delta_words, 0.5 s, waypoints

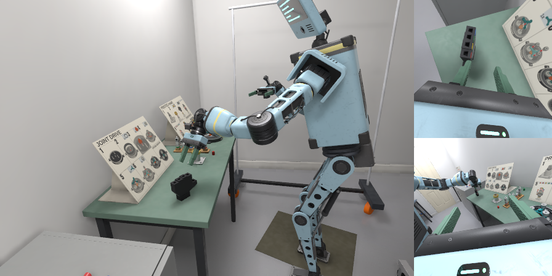R 306 258 1510, -71 7 -70, -70 7 71, 110. L -120 429 947, -42 78 -46, -71 4 71, 52. Base. Camera 1354, -2 33 94, 100 7 0

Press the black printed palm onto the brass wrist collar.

R right 0 L left 6 up 7 near 77 tipnear 7 ccw 2 tipleft 9
